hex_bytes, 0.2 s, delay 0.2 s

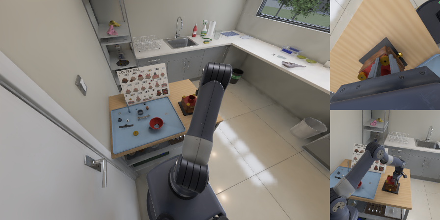R 276 643 626, 0 100 0, -14 0 -99, 25. Base. Camera 748, 0 76 64, 100 0 0

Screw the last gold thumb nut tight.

8017FF8007EE7F4D3EE1E800800800
